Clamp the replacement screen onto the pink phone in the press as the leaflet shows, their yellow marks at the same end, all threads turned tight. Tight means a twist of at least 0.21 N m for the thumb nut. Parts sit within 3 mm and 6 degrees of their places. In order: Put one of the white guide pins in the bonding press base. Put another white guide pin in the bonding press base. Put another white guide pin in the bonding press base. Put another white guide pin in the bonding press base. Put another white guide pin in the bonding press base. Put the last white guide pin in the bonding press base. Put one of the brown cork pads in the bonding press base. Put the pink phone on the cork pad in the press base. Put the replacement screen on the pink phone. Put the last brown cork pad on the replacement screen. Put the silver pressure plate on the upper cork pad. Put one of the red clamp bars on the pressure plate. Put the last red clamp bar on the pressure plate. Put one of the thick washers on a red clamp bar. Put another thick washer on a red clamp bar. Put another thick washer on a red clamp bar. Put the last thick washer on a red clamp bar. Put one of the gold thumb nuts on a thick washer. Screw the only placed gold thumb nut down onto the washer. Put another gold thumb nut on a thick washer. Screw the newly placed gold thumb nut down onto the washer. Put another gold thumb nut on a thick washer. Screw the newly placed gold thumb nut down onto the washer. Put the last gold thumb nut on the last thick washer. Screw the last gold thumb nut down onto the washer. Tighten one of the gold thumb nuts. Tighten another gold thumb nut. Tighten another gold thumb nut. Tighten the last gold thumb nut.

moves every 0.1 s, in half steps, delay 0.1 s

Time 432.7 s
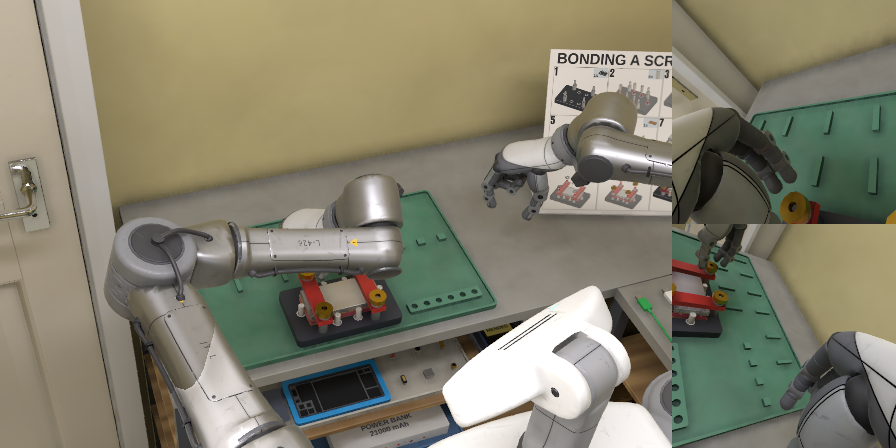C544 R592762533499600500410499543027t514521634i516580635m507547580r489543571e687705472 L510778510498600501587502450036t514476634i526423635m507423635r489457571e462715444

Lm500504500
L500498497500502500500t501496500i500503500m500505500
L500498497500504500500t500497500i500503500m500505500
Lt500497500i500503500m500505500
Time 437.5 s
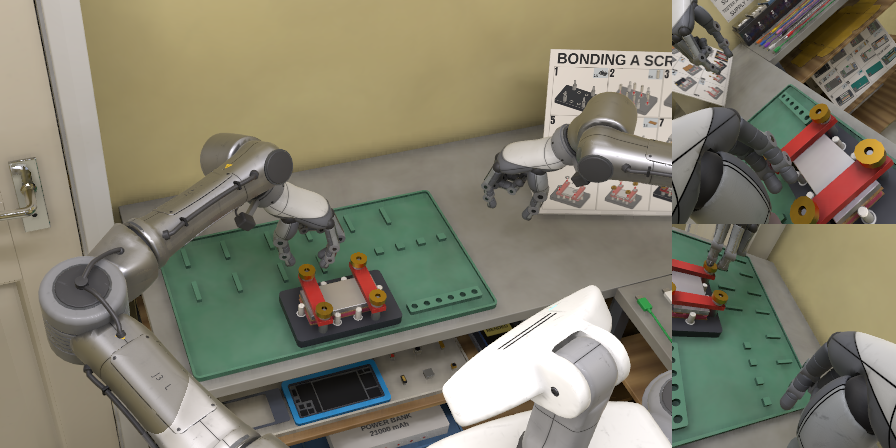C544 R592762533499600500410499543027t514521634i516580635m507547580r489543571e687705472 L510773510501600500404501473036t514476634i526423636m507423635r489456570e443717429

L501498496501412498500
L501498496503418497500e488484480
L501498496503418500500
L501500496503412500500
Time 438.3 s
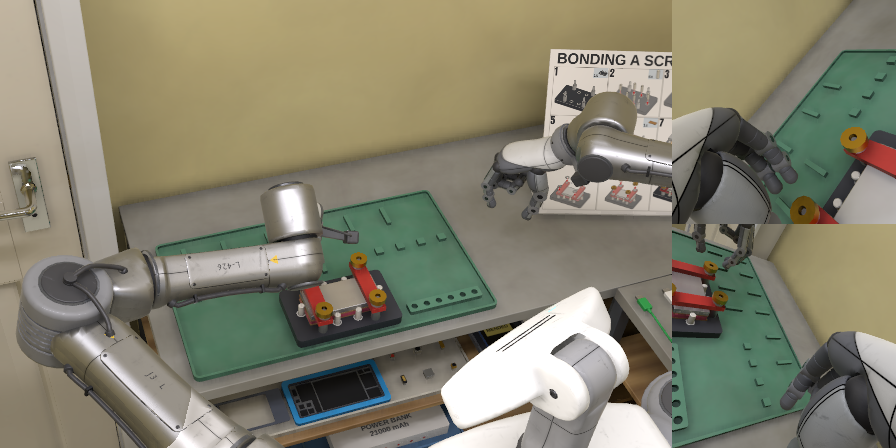C544 R592761533499600500410499543027t514521634i516580635m507547580r489543571e687705472 L510773510500600502509502400036t514475634i526423636m507423636r489457571e443712428

L563498471502448501500
L580500462499442502500e588492575
L587498460499440502500e604492578
L586498462500444503500e605486568
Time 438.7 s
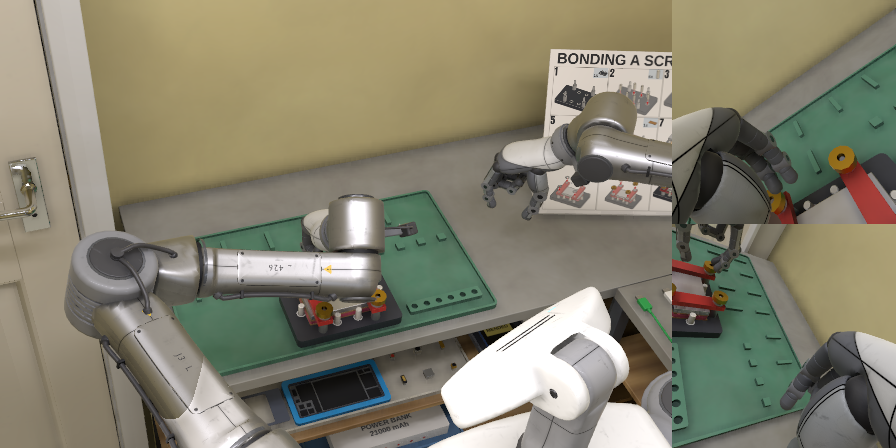C544 R592761533500600500410499543027t514521634i516580635m507547580r489543571e687705472 L522773505500600502544502410036t514475634i526423636m507423636r489457571e454712438

L571500467499454502500e600468551
L552498475499464502500e581460533
L530498483499478502500e554470519
hold
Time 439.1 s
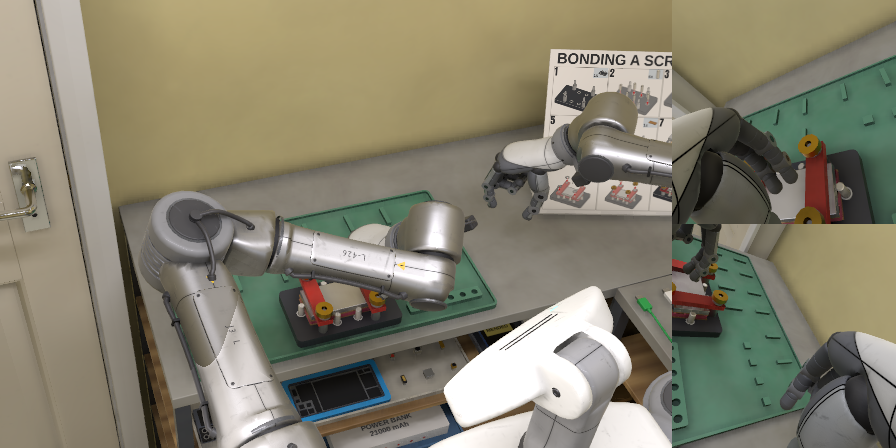C544 R592762533499600500410499543027t514521634i516580635m507547580r489543571e687705472 L538773498498600502574503433036t514475634i526423636m507423636r489457571e476704450

hold
hold
L500500497
L501512496
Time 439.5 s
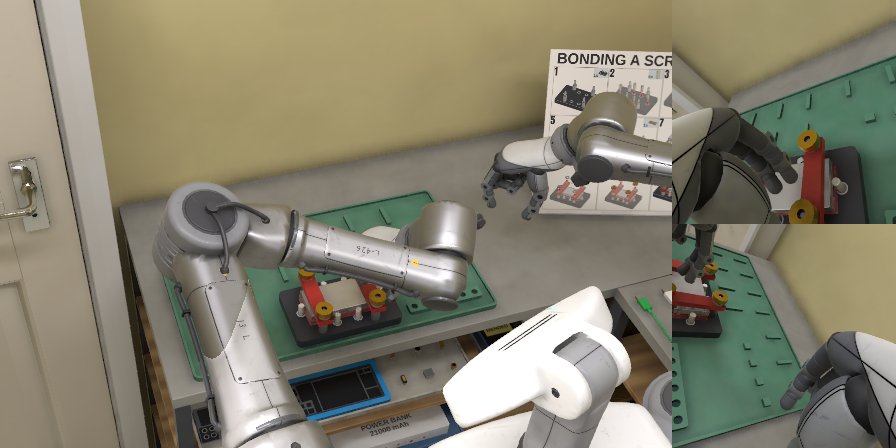C544 R592762533499600500410499543027t514521634i516580635m507547580r489543571e687705472 L538773498498600502575503434036t514475634i526423636m507423636r489457571e477704450

L499526494
L498528496
L498522499i499503500m500502500
L498512499t501496501i499506500m500505500
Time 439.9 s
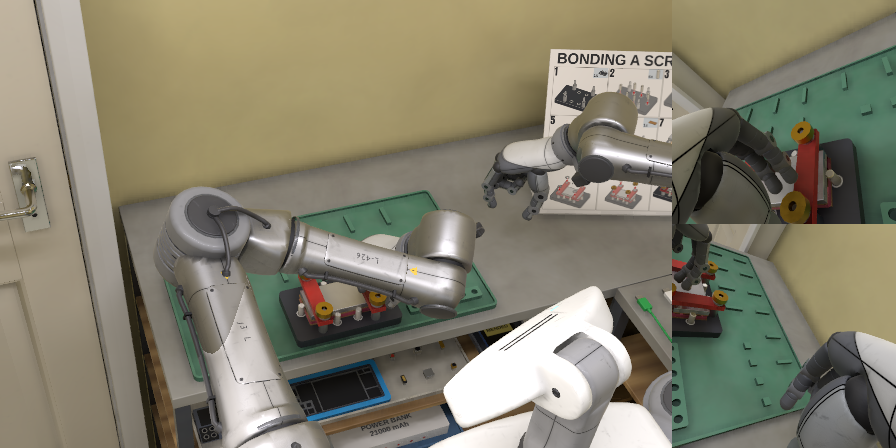C544 R592762533499600500410499543027t514521634i516580635m507547580r489543571e687705472 L539778498498600502575503434036t514475634i526423636m507423636r489457571e477708451

Li500507500m500505500
L498498496500502500500t501496500i500506500m500506500
Lt501494500i500506500m500506500
L500498497500504500500i500507500m500506500
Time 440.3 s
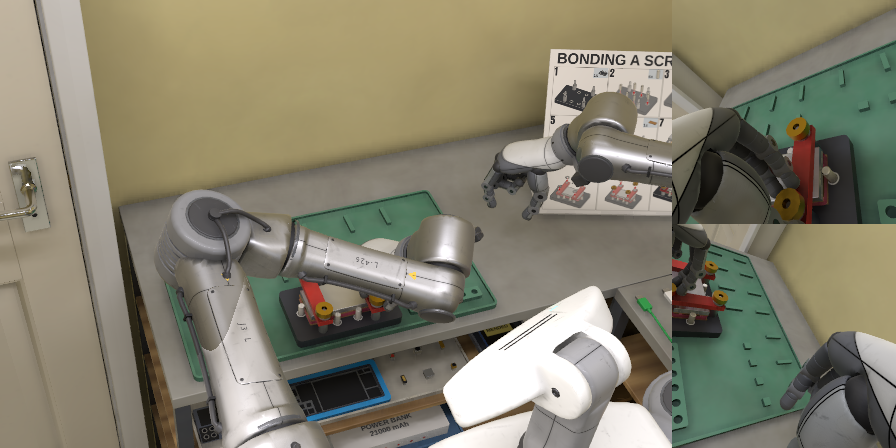C544 R592761533499600500410499543027t514521634i516580635m507547580r489543571e687705472 L539779497498600501574502433025t515471634i526431636m507430636r489457571e477708451

L500498497t501495500i500501499m500503500
Lt501489496i499508497m500506497r500499499
L500500497501508498500t502477492i497513495m499511494r500500497
L500500497500542497500t502476491i497514495m499512494r500500497
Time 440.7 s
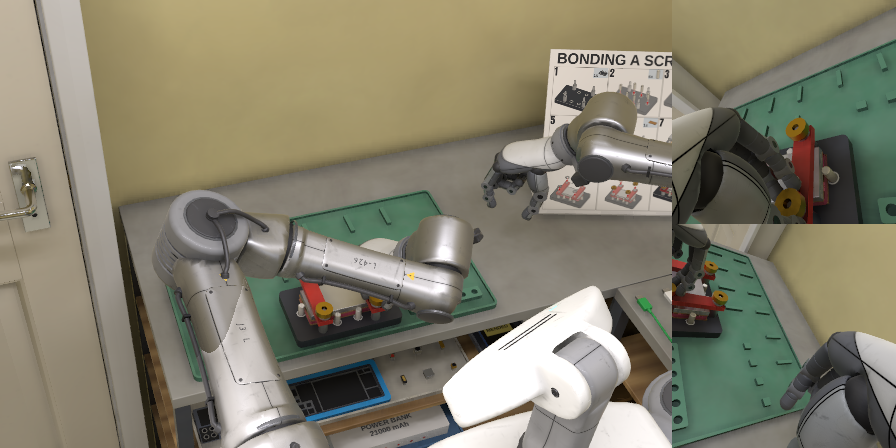C544 R592761533499600500410499543027t514521634i516580635m507547580r489543571e687705472 L539779497498600501573502432020t515469635i526432636m507432636r489457571e476708451

L500498497498576499500t502478493i498512496m499510496r500500497e436496468
L497496497500590500500t502477492i498513495m500511495r500500497
L497498497501594498500t502474491i498515495m500512495r500500497
L497498497501596498500t503471489i497516495m500514494r500499497e421508448
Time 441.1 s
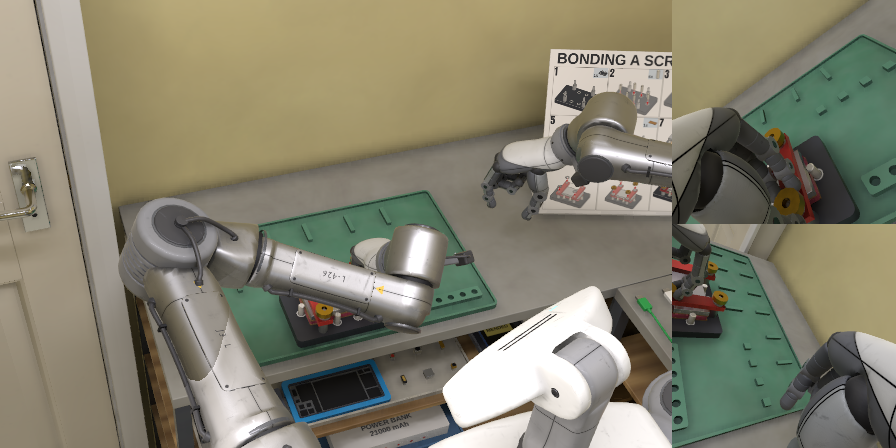C544 R592761533499600500410499543027t514521634i516580635m507547580r489543571e687705472 L539780497499600501535502406018t516467634i526434635m506433635r489457566e465708445

L498496496501594498500t503469488r500499497
L498498496500594497500t503470488i496516494r500499497
L498498499500592497500t502470488e467476465
L498498499500582497500t502471488r500499498
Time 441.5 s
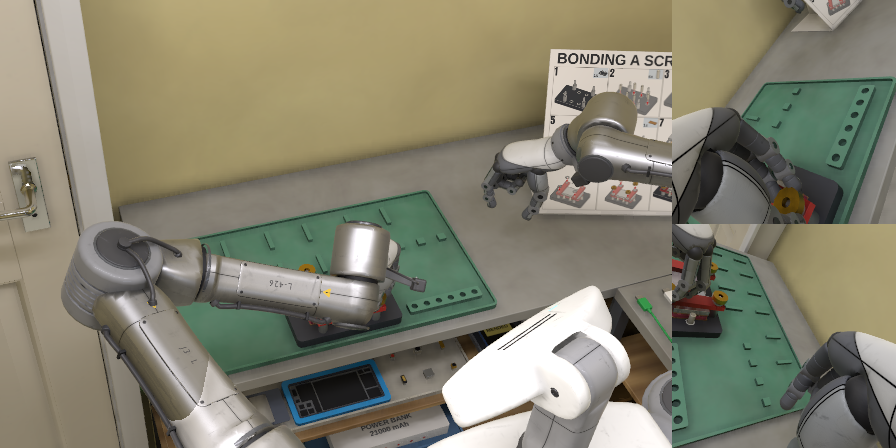C544 R592762533499600500410499543027t514521634i516580635m507547580r489543571e687705472 L539780497500600501465501406017t516467634i526434636m506433635r489455562e451708435

L500498497500572497500t502471488e515438491
L498498499500566497500t502471488r500498499
L497496500501560498500t502471488i498518493e531458510
L500496500502556501500t502470488e500532513
